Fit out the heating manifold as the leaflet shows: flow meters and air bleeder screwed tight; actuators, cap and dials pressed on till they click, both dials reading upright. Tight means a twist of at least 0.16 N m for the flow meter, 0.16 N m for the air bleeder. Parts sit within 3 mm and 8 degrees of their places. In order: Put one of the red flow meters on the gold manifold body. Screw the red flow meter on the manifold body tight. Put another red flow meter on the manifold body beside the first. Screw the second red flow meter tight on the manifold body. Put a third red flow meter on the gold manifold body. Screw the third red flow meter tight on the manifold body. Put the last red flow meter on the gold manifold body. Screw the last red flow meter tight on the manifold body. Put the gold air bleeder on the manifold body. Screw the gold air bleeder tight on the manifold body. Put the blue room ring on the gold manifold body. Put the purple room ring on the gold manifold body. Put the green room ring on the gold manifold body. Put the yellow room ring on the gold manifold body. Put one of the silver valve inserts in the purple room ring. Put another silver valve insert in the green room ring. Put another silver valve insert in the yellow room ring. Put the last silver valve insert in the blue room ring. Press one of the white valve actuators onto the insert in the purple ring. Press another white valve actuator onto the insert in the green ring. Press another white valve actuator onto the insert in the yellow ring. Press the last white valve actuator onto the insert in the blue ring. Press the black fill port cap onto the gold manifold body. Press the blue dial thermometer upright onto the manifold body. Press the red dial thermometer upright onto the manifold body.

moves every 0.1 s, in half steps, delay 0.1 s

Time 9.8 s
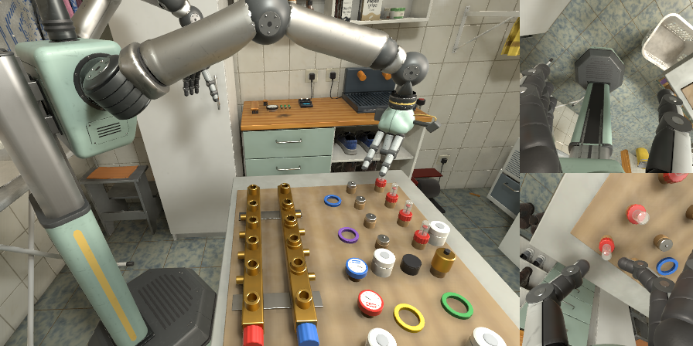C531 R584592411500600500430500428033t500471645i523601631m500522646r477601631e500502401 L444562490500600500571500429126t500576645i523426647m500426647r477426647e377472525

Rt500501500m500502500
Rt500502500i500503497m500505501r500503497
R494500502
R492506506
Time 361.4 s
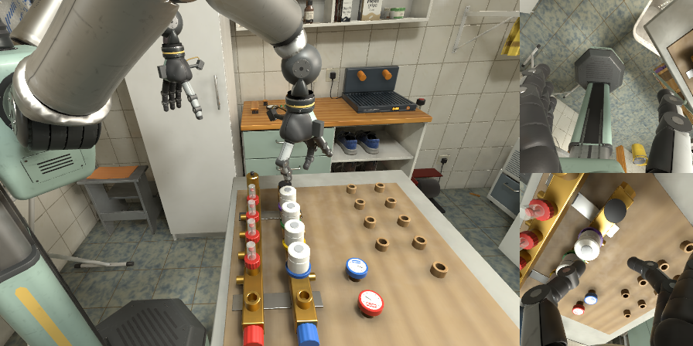C531 R519582381500600500568500573052t500464645i523601630m500534646r477601631e479486321 L439562446500600500571500430126t500576645i523426647m500426647r477426647e372472480

R546516409499476498500
R546526409497476499500
R544532409497478499500
R543540412497478499500e503516488
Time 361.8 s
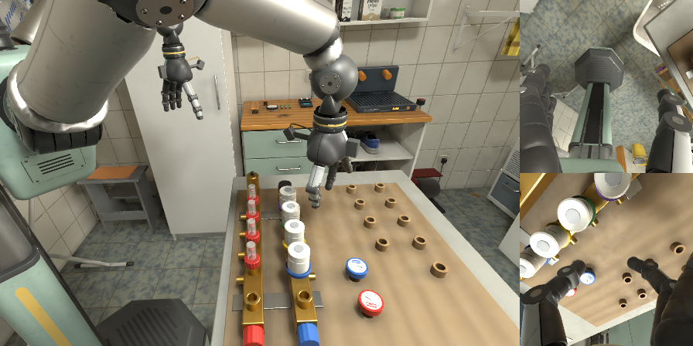C531 R529585361500600501554499584052t500464645i523601630m500534646r477601631e477491311 L439562446500600500571500430126t500576645i523426647m500426647r477426647e372472480

R541546417497478499500e507516495
R535552429499480498500
R527554441500482500500
R518548460
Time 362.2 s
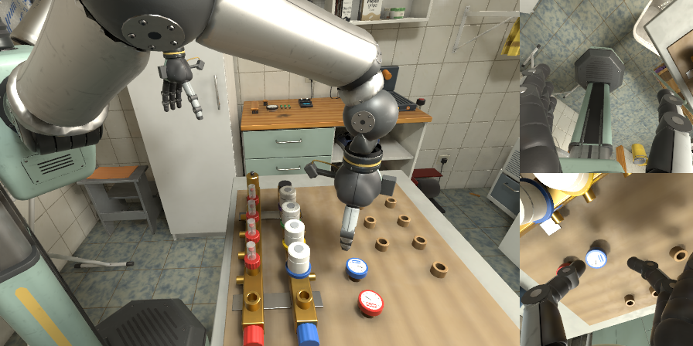C531 R539596343500600500540500592052t500464645i523601630m500534646r477601631e478495308 L439562446500600500571500430126t500576645i523426647m500426647r477426647e372472480

R507538480499496498500
R499520494
hold
hold
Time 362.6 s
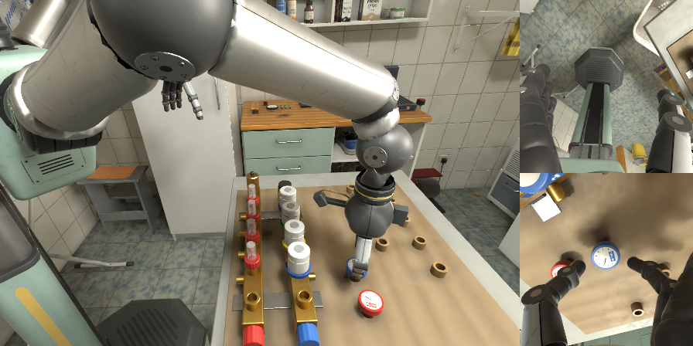C531 R542605338500600500535500594052t500464645i523601630m500534646r477601631e480500308 L439562446500600500571500430126t500576645i523426647m500426647r477426647e372472480

hold
R497510499
R497520497
R497524497
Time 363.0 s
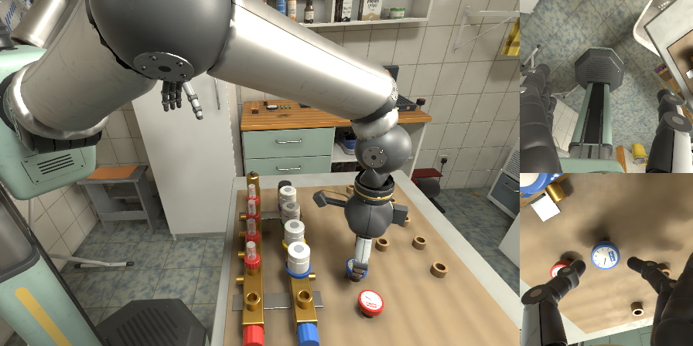C531 R542605338500600500535500594052t500464645i523601630m500534646r477601631e480500308 L439562446500600500571500430126t500576645i523426647m500426647r477426647e372472480

R497520499
R496516502
R496508502
R497502499
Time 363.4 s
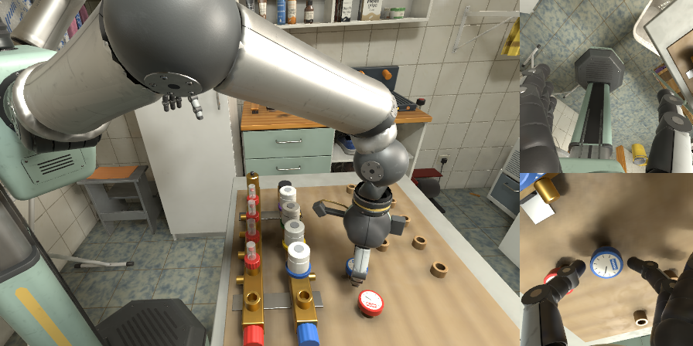C531 R542610337500600500535500594052t500464645i523601630m500534646r477601631e481503307 L439562446500600500571500430126t500576645i523426647m500426647r477426647e372472480

hold
R496498500
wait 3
Rt500503500m500497500r500502498
Rt500507500m500494500
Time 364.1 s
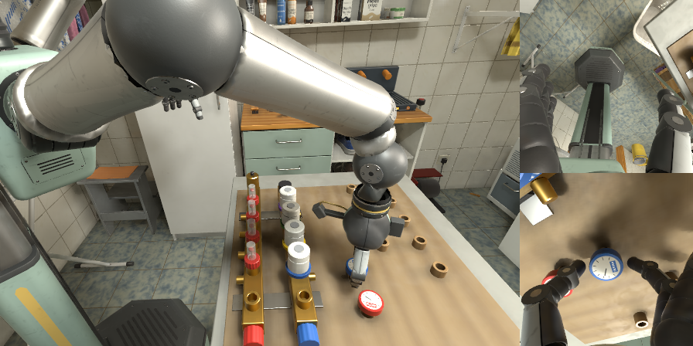C531 R542611337500600500535500594052t500464645i523601630m500534646r477601631e481504307 L439562446500600500571500430126t500576645i523426647m500426647r477426647e372472480

Rt500510500m500490500
Rt500506499i500501499m500491499r500502499
Rt500500501m500500501r500503498
Rt500506499m500491498r500501499
